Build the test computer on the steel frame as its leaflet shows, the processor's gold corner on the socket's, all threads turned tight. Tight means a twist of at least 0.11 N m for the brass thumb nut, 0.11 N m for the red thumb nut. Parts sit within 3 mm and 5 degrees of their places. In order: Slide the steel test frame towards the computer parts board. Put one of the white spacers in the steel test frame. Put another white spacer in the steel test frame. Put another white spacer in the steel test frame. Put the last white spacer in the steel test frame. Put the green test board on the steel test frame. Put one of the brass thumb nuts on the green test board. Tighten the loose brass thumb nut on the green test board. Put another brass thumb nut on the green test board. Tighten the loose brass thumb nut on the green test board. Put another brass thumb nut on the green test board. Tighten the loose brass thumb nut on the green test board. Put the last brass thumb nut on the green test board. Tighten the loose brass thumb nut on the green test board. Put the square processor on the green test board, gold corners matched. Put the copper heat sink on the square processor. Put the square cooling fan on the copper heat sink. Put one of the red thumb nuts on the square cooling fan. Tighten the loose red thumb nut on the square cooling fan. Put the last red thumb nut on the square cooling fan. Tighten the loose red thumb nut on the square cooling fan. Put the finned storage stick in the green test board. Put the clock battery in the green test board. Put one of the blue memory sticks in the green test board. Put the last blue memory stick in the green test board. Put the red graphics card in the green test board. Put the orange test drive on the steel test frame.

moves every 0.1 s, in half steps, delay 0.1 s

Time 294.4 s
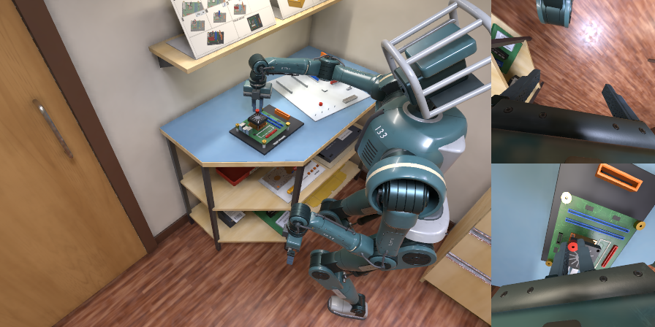C547 R508704514501600500597499474016e579665532 L538762384501600500469501405110e605733364

R500500500500530500500
R500500500500530500500
R500500500500530500500
R500500500500490500500
hold
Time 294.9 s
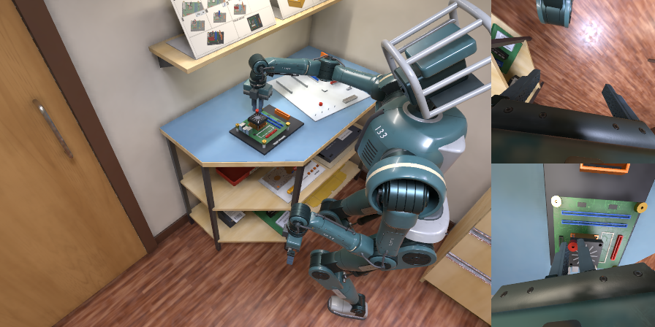C547 R508704514501600500588499452016e579665532 L538762384501600500469501405110e605733364

hold
hold
hold
R500500500500500500510
R500500500500500500507
hold
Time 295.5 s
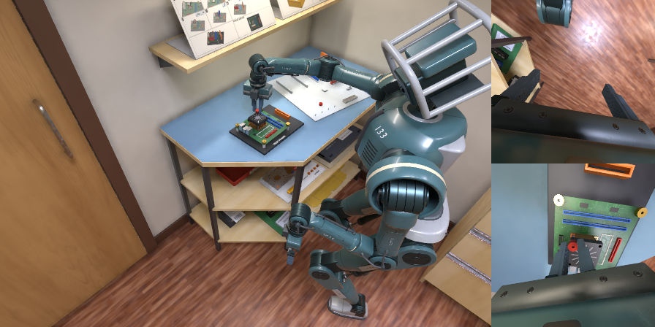C547 R508704514501600500592499461017e579665532 L538762384501600500469501405110e605733364

hold
R500490500
R502472500
R514454505500494500500e507464511
R538450517500480500500e533454531
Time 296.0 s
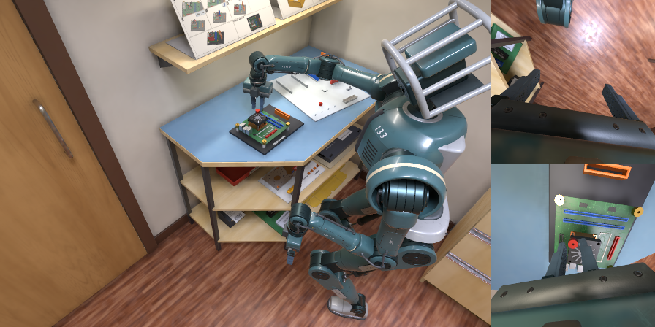C547 R509699514501600500593499462023e580662533 L538762384501600500469501405110e605733364

R567462532500458500500e561462549
R594490546500434500500
R609514552500418500504
R613530554500410498500
R613534552500408498500
